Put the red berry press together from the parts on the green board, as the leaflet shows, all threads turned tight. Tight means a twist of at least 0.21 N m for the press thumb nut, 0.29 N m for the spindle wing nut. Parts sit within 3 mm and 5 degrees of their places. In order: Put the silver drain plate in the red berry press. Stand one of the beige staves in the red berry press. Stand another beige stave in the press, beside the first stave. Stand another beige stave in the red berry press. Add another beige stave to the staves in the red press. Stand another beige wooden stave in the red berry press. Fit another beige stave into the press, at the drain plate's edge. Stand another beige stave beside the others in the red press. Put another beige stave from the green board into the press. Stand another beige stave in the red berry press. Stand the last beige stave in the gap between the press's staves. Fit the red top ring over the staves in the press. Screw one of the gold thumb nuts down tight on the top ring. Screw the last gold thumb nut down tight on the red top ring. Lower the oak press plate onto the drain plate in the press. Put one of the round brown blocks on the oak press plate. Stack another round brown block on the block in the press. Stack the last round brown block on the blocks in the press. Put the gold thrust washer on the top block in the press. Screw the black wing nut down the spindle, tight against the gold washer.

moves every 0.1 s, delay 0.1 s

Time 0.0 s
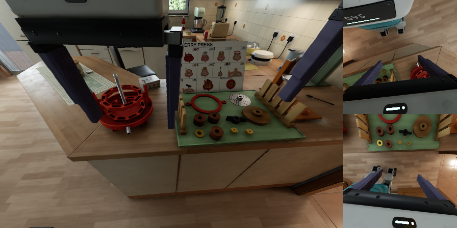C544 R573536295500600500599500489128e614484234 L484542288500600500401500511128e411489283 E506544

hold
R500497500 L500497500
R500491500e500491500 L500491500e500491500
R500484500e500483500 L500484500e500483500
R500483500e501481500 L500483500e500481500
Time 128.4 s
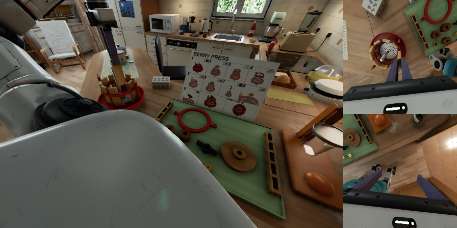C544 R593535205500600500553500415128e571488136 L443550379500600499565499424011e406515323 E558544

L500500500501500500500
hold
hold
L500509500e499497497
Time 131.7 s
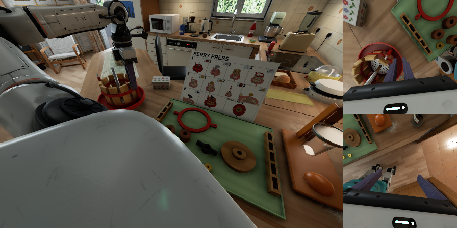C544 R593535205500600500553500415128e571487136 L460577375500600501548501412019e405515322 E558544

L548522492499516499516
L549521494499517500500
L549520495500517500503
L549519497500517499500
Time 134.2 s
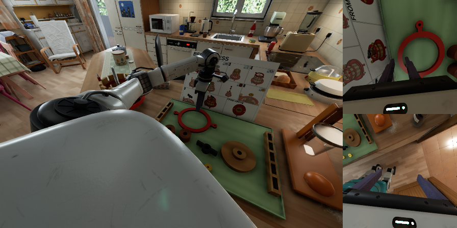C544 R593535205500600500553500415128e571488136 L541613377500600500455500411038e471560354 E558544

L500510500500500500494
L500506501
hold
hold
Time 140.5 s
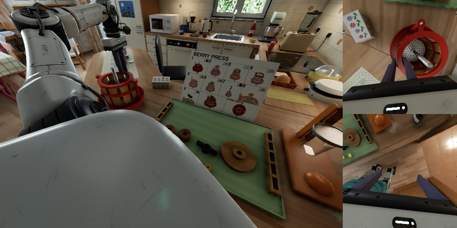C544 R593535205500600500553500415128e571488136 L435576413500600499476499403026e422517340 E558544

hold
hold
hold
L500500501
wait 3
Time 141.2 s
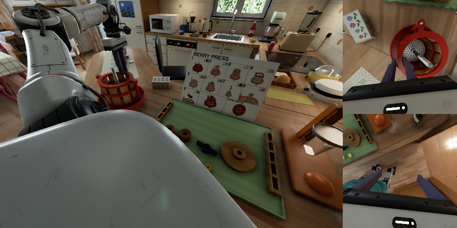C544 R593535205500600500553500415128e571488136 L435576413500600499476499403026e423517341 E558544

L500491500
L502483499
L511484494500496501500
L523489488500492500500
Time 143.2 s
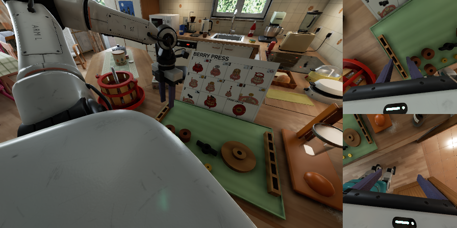C544 R593535205500600500553500415128e571487136 L499591357499600500569501428046e428504338 E558544

L527517457499482499500
L526516456499482499500
L525516455500483499500
L524516455500483498500
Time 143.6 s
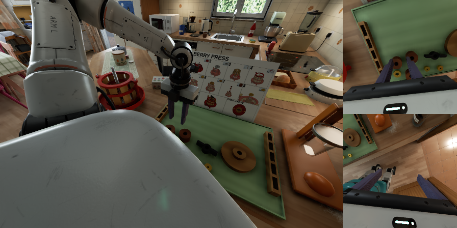C544 R593535205500600500553500415128e571487136 L510598338499600500586501448046e441499341 E558544

L522516454500483498500
L520516453499483499500e548492501
L518515454499484499500e542506507
L516513458499486499500e537514510
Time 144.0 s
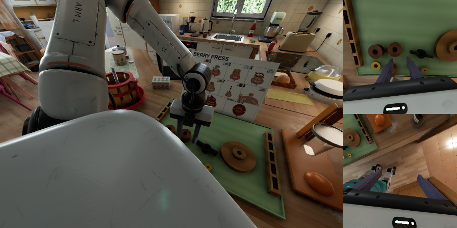C544 R593535205500600500553500415128e571488136 L518606318499600501596501472046e462492341 E558544

L512510468499489499500e528515508
L508507479499493499500e518513506
L504503490499496499500e507508504
L502501497
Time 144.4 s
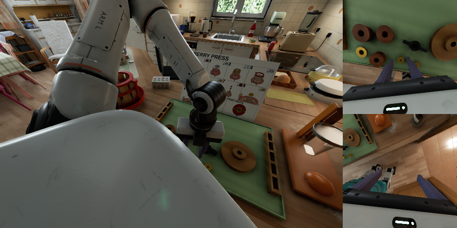C544 R593535205500600500553500415128e571488136 L522609306499600501599501486046e476496343 E558544

hold
hold
L501507500500501500497e502509506
L501514500500501500491e506517509
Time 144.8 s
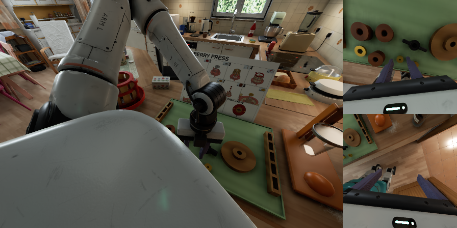C544 R593535205500600500553500415128e571488136 L522610305500600500599500486046e476497344 E558544

L501516500e508515507
L501514500
L500508500
hold
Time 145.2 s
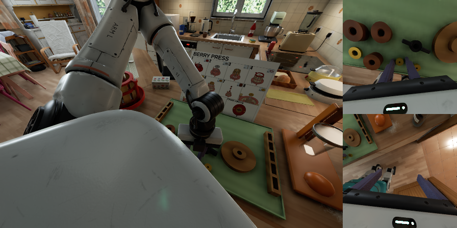C544 R593535205500600500553500415128e571488136 L523616305500600500599500486037e479503347 E558544

hold
L500500500500500500477
hold
hold
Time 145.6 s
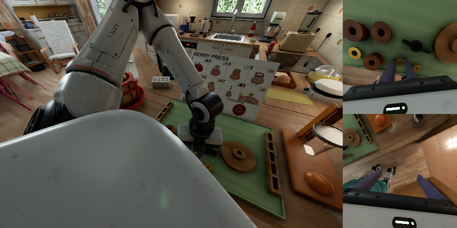C544 R593535205500600500553500415128e571488136 L523616305500600500599500486026e480503347 E558544

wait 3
Le502495497
Le507485490
Le511478484
Le512478483
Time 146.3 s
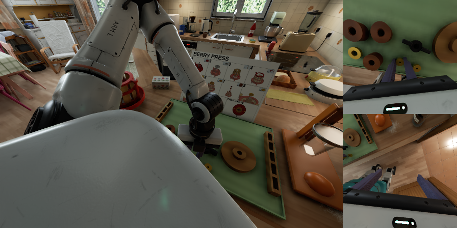C544 R593535205500600500553500415128e571487136 L523616305500600500599500486026e481500345 E558544

L500498500e507483487
L500490502e494488494
L498480506500498500500
L494471517500494500500
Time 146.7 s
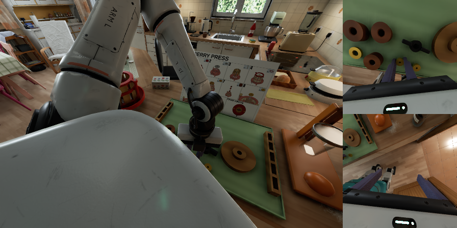C544 R593535205500600500553500415128e570487136 L523614306500600500599500486026e483493339 E558544

L489467529501491500500
L486468537500489500500
L483472541500487501500
L480475543501486501500
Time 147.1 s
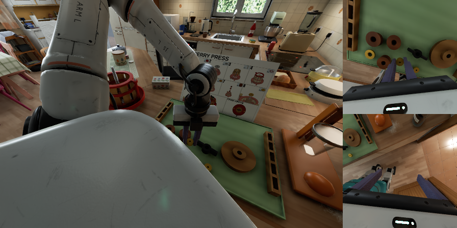C544 R593535205500600500553500415128e571488136 L519601317501600500600499498026e460492341 E558544

L478476544501485501500
L477478544501485501500
L475479544501485502500
L472480544501484502500
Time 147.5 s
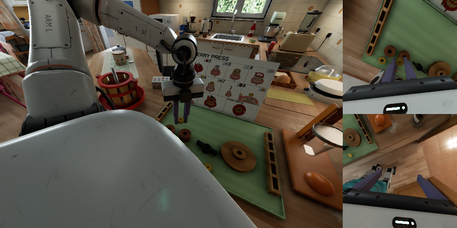C544 R593535205500600500553500415128e571488136 L510591335501600499598499520026e438499340 E558544

L470480542501483501500
L469480541501483501500
L467480541501483502500
L465481539501483502500
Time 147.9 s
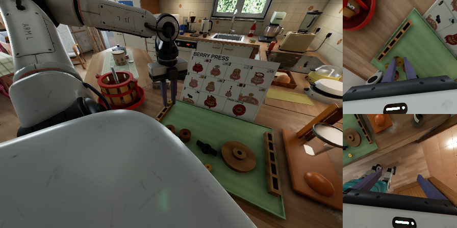C544 R593535205500600500553500415128e571488136 L498582353501600499590499543026e425502335 E558544

L464481537501483501500
L461481536501482501500
L460481534501482501500
L459481532501483501500
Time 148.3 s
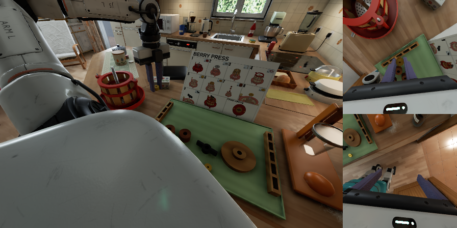C544 R593535205500600500553500415128e571488136 L483574369501600499577500564026e420500329 E558544

L458481530500483501500
L456481528500482501500
L455481525501483501500
L455481523501483501500
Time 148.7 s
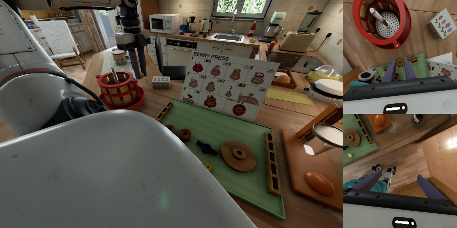C544 R593535205500600500553500415128e571488136 L465566382501600499557500582026e417498324 E558544

L453482522501483501500
L452485520500484502500
L451487518500484502500
L450493515500483501500
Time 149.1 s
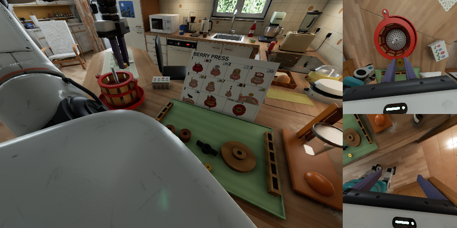C544 R593535205500600500553500415128e571488136 L445558392501600500535500594026e416497323 E558544

L449499513500483501500
L449508512501484501500e494512505
L451515510501485501500
L455521508500487501500
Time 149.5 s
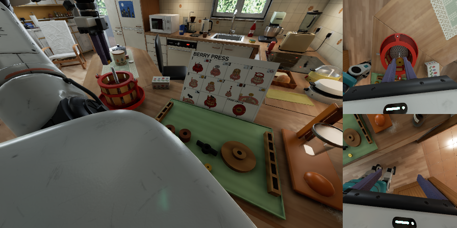C544 R593535205500600500553500415128e571488136 L422557398501600500511500599026e415500324 E558544

L461522506500489501500
L473519504500492501500
L484514502500495501500
L493507501
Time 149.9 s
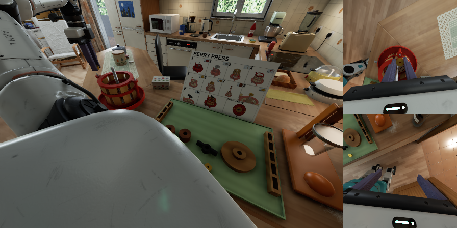C544 R593535205500600500553500415128e571488136 L406566401501600500494500600026e413506326 E558544

L498502500
hold
hold
L500504500
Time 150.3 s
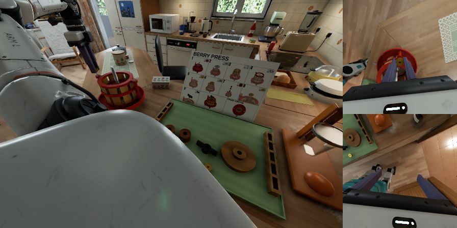C544 R593535205500600500553500415128e571488136 L404568401500600500492500600026e413507327 E558544

L500509500
L500512500
L500510500
L500505500
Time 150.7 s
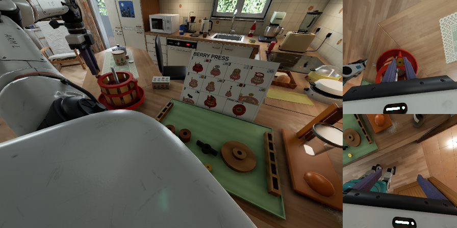C544 R593535205500600500553500415128e571488136 L404572401500600500492500600026e412507326 E558544

hold
hold
L500502500500523500500
L500502501500546500500
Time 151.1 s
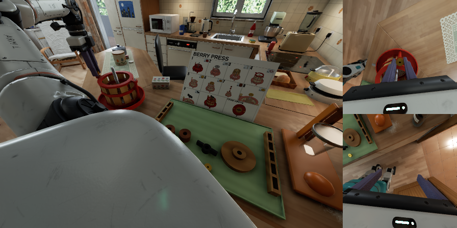C544 R593535205500600500553500415128e571488136 L404572401500600500496500600026e412508327 E558544

L500502501500554500500
L500502501501555500500
L500502501501555500500
L500502501500555500500
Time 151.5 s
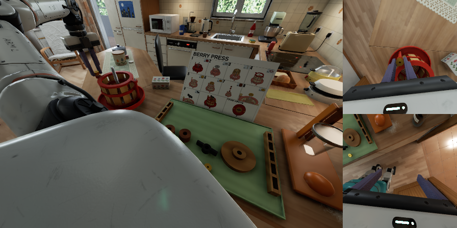C544 R593535205500600500553500415128e571488136 L404572401500600500569500572026e410510326 E558544

L500502501500555500500e496510501
L501502501500555500500
L501502501500556500500
L501502501500556499500
